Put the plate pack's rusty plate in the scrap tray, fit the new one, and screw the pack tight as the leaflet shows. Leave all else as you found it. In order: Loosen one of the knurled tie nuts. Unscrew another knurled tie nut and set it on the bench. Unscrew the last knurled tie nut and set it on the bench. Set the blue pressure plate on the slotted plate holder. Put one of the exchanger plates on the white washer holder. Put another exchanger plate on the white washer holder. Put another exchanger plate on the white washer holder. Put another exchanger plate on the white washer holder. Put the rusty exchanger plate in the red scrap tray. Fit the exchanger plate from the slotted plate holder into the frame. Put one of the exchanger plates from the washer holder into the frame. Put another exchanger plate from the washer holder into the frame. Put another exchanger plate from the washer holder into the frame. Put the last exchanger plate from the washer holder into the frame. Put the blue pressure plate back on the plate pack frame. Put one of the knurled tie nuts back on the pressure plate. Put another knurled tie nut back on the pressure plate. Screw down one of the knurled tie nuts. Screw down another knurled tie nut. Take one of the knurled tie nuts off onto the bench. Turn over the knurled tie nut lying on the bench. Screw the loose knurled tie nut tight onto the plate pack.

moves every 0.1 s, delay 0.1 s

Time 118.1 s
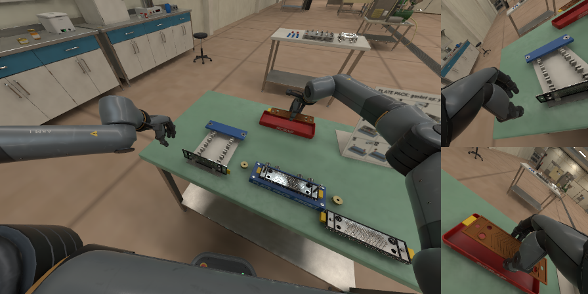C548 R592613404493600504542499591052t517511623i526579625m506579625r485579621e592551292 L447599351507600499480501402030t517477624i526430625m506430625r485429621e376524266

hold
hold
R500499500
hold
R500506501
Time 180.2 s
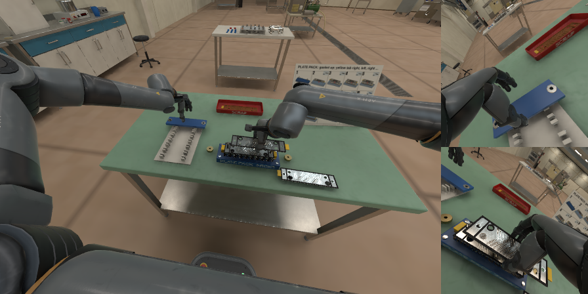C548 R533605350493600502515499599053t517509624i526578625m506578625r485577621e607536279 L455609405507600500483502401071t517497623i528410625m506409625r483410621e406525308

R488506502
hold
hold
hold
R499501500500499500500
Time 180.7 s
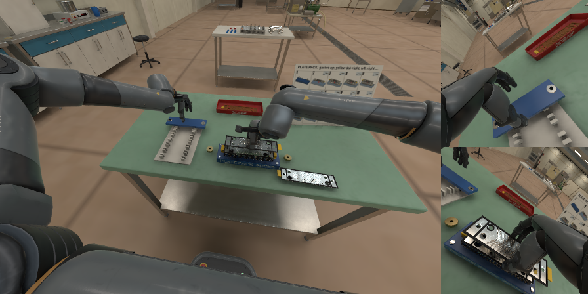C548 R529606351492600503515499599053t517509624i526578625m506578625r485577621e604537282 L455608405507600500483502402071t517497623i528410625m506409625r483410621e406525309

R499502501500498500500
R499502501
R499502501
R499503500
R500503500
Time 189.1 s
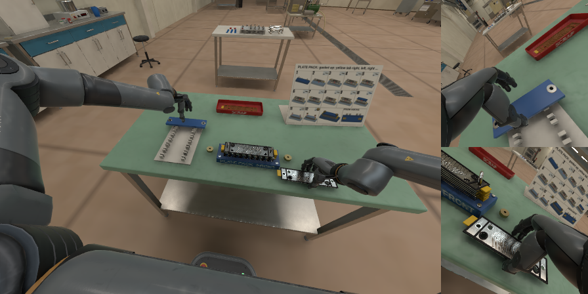C548 R586627323492600503518499598060t517508624i527584625m506585625r484585621e623531233 L455609405507600500483502402071t517497623i528410625m506409625r483410621e406525309

Rt500504500i500495500m500495500r500495500
Rt500499500i500499500m500495500r500495500
Rt500503500i500498500m500499500r500495500
Rt501512499i500495499m500499499r500499500
Rt501520498i499491499m500498499r500498500
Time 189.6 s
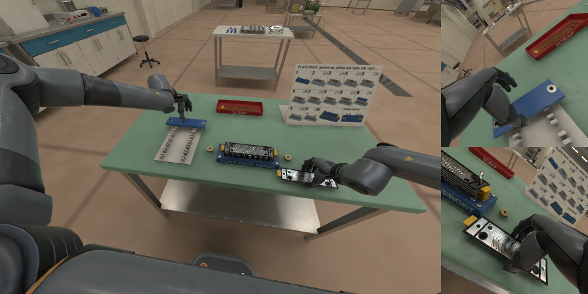C548 R586627323492600503518499598055t517509624i527581625m506581625r485579621e623531234 L455609405507600500483502402071t517497623i528410625m506409625r483410621e406525309

Rt501520498i499491499m500496499
Rt501520497i499489499m500494499
R500497500
R500493500i499488499m500494499
R498480501t501519498r500497499
R493468503
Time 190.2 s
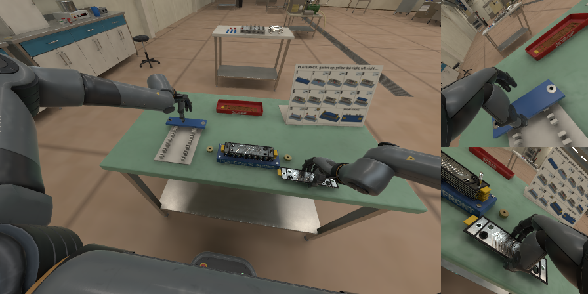C548 R586626323493600503518499598053t517511623i527581625m506581624r484580621e623530232 L455609405507600500483502402071t517497623i528410625m506409625r483410621e406525309

R484460510500499500500
R475459516500498500500
R469465519500497500500e498498520
R466473520e497499529
R462483520500499500500
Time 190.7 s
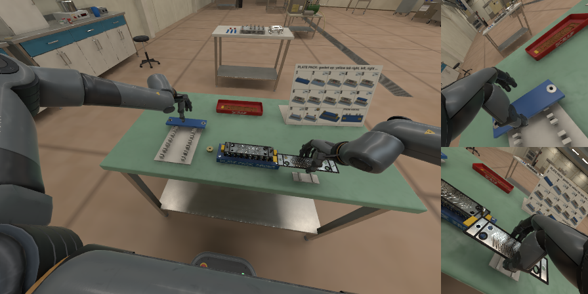C548 R574606330493600503515499599053t517511624i527580625m506580624r484580621e622528238 L455608405507600500483502402071t517497623i528410625m506409625r483410621e406525309

R458493519
R455498520
R455499521
R455499521
R455499520
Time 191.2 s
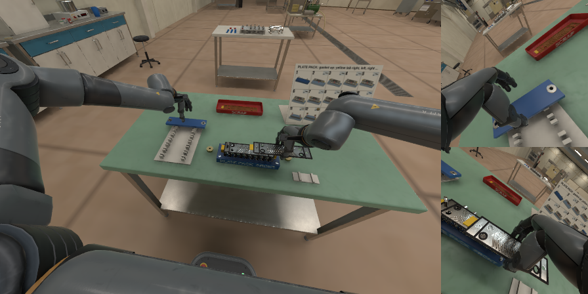C548 R552603342493600502515499599053t517511624i527580625m506580624r484580621e616533263 L455608405507600500483502402071t517497623i528410625m506409625r483410621e406525308

R456499518
R459500517e474504538
R468505511
R477508506
R489506502
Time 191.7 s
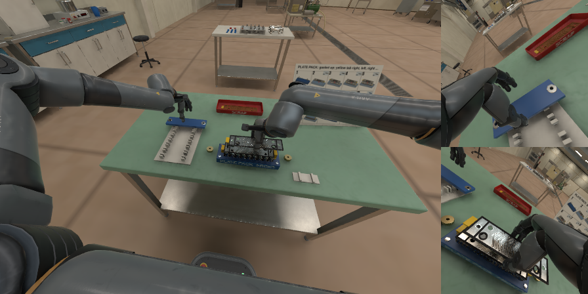C548 R531605351493600502515499599053t517511624i527580625m506580624r484580621e605536281 L455609405507600500483502401071t517497623i528410625m506409625r483410621e406525308

R497501500
hold
hold
R500501500500499501500
R500503501500499502500
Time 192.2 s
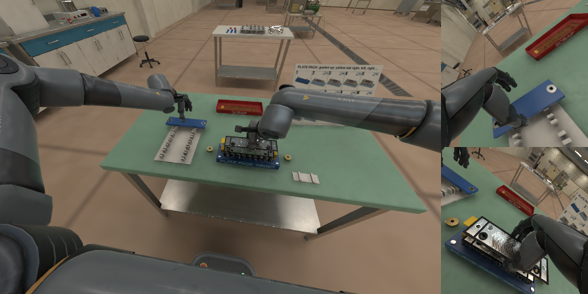C548 R529606351492600503515499599053t517511624i527580625m506580624r484580621e604537282 L455609405507600500483502402071t517497623i528410625m506409625r483410621e406525309

R500503501500499502500
R500502500
R500502500
R499504500
R499504500
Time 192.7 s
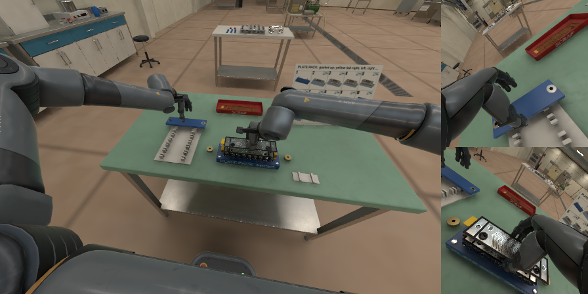C548 R529608352490600502513499599053t517511624i527580625m506580624r484580621e605538282 L455609405507600500483502402071t517497623i528410625m506409625r483410621e406525309

R500504499
hold
hold
hold
R499501500
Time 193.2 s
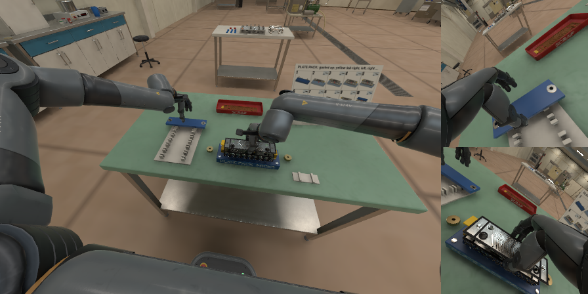C548 R529610351490600502514499599053t517511624i527580625m506580624r484580621e605539282 L455609405507600500483502402071t517497623i528410625m506409625r483410621e406525309

R499504501
R500507500
R500507500
R500505500
hold
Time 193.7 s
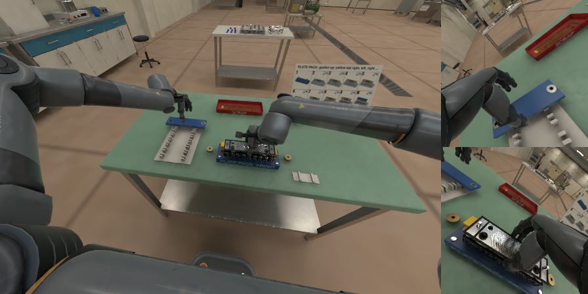C548 R529613352490600502513499599053t517511624i527580625m506580624r484580621e604540282 L455609405507600500483502402071t517497623i528410625m506409625r483410621e406525309

hold
hold
R499503500
R499507500
R500506499
R500504499t501515499i500492500m500496500r500499500
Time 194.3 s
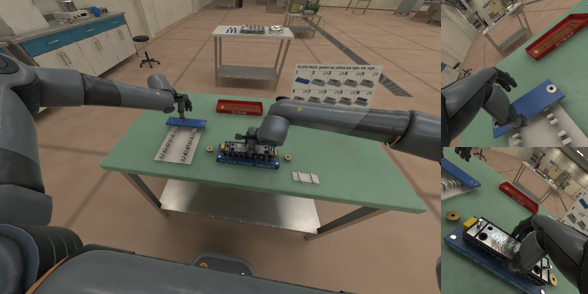C548 R529615352490600502513499599053t516511624i527580625m506580624r484580621e604541283 L455609405507600500483502402071t517497623i528410625m506409625r483410621e406525309

Rt500505500i500497500m500499500
R500500500t500499500i500501500m500501500r500501500
Rt500499500i500501500m500501500r500501500
Rt500498500i500502500m500502500r500502500
R499497500t500498500i500502500m500503500r500503500
R500491499t500495500i501506500m500506500r499507500
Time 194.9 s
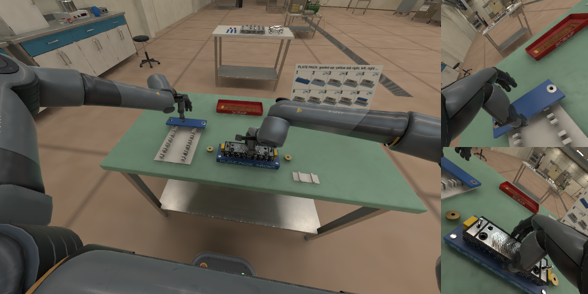C548 R529615352490600502513499599059t516508624i527583625m506583625r484582621e604541283 L455609405507600500483502402071t517497623i528410625m506409625r483410621e406525309

R503478498500501499500i501506500m500506500r499507500
R509468497500501498500t500498500
R524475494500498498500
R538488491500495499500m500501500
R548497490500493500500
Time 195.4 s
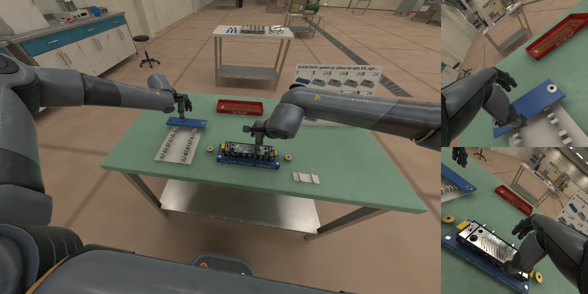C548 R539604349493600502511498599068t516504624i527588625m506588625r484589621e611535274 L455609405508600500483502402071t517497623i528410625m506409625r483410621e407525309

R550499489500493500500
R550501489499493500500
R549501490499493500500i500501500r500499500
R549503490500493500500t501505500i500498500m500498500
R546505491500493500500t500501500i500499500m500499500 L499500500
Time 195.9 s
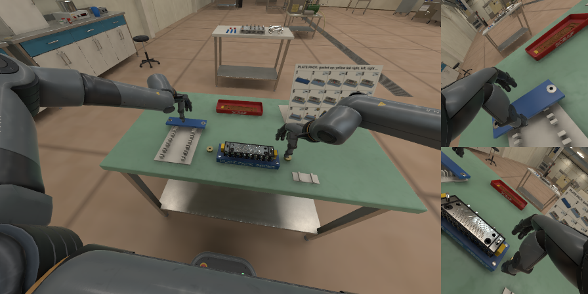C548 R565605343492600501497498600067t516505624i527588625m506588625r484588621e621532250 L455609405508600500483502402071t517497623i528410625m506409625r483410621e406525309

R529504495500495500500t501506500i500497500m500498500
Rt500499500i500500499m500501500e503507492
R500500500i500501500m500501500e503511496
Ri500501500m500501500e503514497
Re502514499
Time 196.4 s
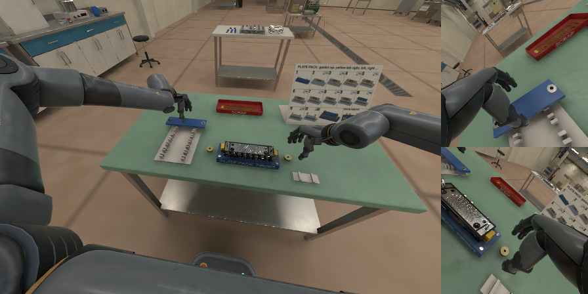C548 R572605341492600501493498600065t517506624i527588625m506588625r484588621e623535244 L455609405508600500483502402071t517497623i528410625m506409625r483410621e406525308

Re502513498
R501500500e502512497 L501500500
R508504499500497500500t500505500i500495500m500495500r500495500e502512494 L501500500
R525513496500491500500e502504487
R531514494501491500500i500495500m500495500r500495500e501493485
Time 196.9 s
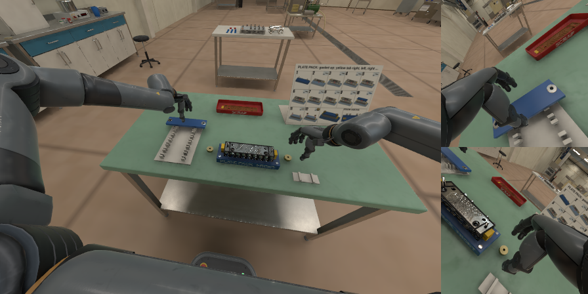C548 R577608340493600500486499599058t517509624i527584625m506585625r484584621e624541240 L455609405508600500483502402071t517497623i528410625m506409625r483410621e407526309

R520508496t500504500i500496500m500496500r500496500
R506501499t500504500m500499500
Rt500501500m500499500
Rt500502500i500498500m500499500
Rt501509499i500494499m500496499
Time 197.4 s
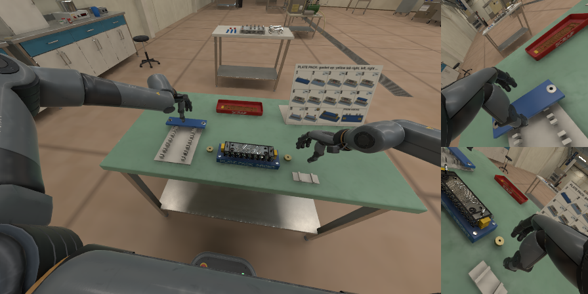C548 R582610340492600501483498599051t517513624i527580625m506581625r484581621e624539238 L455609405508600500483502402071t517497623i528410625m506409625r483410621e407525309

R500500500500499500500t500501500i500501500m500499500 L500500499t500498500i500501500m500502500r500501500
Rt500498500i500502500 L500508500t500495500m500501500
R500500500500500500500 L499518501t500498500m500501500
R500500500 L499523501i500501500
L499522501t500499500m500502500r500503500
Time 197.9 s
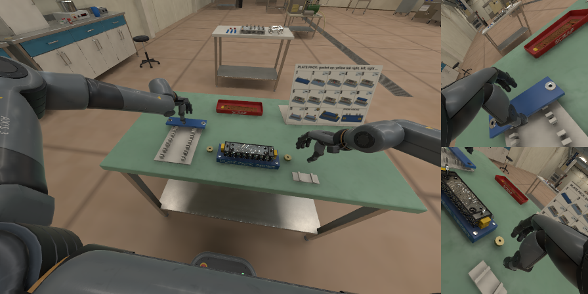C548 R582610340492600501482498598050t517514624i527580625m506580625r484581621e624539238 L454615406507600500483501401068t517494624i527411625m506410625r484410621e407529310

L501518500t500497500m500501500
L501512500t500488500i500505500m500503500e503504502
L500506500t500499500i500503500m500502500
Lt500502500
Lt500503500
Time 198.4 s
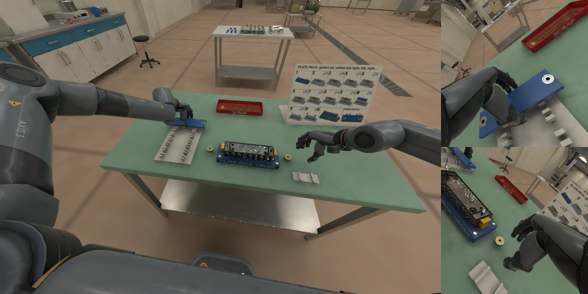C548 R582610340492600501482498598050t517514624i527580625m506580625r484581621e624539238 L455621406507600500483501402062t517492624i527414625m506413625r484413621e408531312

Lt500498500i500502500m500502500r500502500
Lt500495500i500504500m500505500r500505500
Li500504500m500505500r500505500
Lt500501500i500504500m500505500r500505500
Li500504500m500505500r500505500
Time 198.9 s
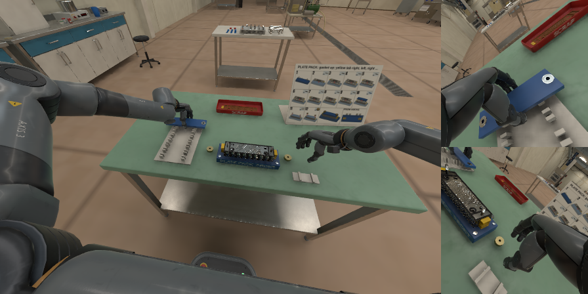C548 R582610340492600501482498598050t517514624i527580625m506580625r484581621e624539238 L455621406507600500483502402056t517491624i527418625m506418625r484418621e408532312

Li500505500m500505500r500505500
Lt500499500i500500499m500501500r500505500
Lt501481499i499507499m500503499r500502500
Lt503462493i499517497m500509498r500504500
L499500499t505449485i498526494m500514496r500507499
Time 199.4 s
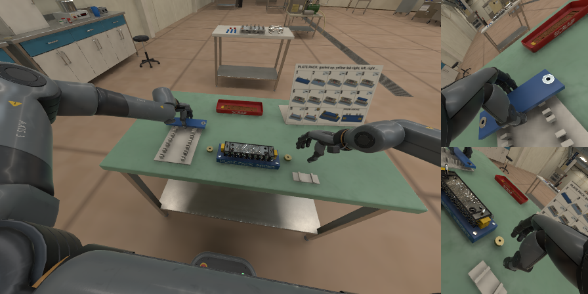C548 R582610340492600501482498598050t517514624i527580625m506580625r484581621e624539238 L455621406507600500483501402053t517490624i527421624m506421625r485421621e408532311

R499500500 Lt505452485i498526494
R500500500 Lt505450483i498529493m500518495
L500500501
hold
R499500500 L498498500
R500500500 L497495501
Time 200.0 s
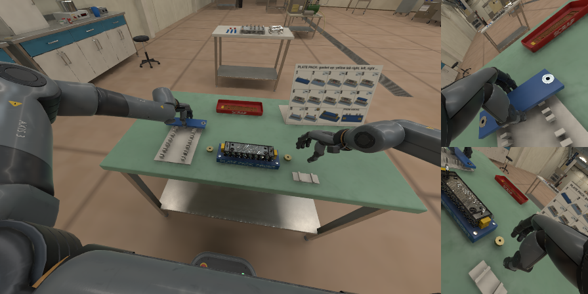C548 R582610340492600501483498598050t517514624i527580625m506580625r484581621e624539238 L454621406507600500483501402051t517489624i526421625m506421625r485421621e408531311

L498486500
R500499500 L502472496
L514462489
L529462478
L539470470e498483493
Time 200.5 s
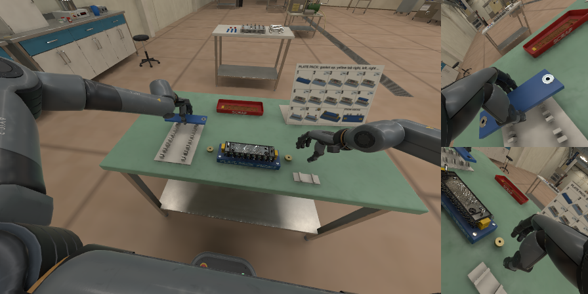C548 R582610340493600501482498598050t517514624i527580625m506580625r484581621e624539237 L459610401508600500483501401051t516489624i526421625m506421625r485421621e405525307

R501500498 L541475468e501486496
L540480469e502490498
L540482469e505491500
L540486469500501500500e509492503
L542490469e513494506
